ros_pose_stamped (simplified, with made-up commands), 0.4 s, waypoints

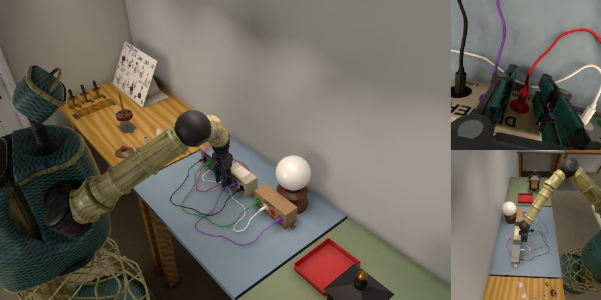R 711 3 56, 1 0 -100, -25 97 0, 34. Camera 212 -1362 1335, 28 74 -61, 92 -39 -6
pose: {position: {x: 0.7114, y: 0.0027, z: 0.0562}, orientation: {x: -0.126, y: 0.992, z: 0.000, w: 0.003}}
gripper: {position: 0.0344}

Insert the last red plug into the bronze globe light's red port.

pose: {position: {x: 0.7069, y: 0.0024, z: 0.1387}, orientation: {x: 0.097, y: 0.995, z: 0.000, w: 0.003}}
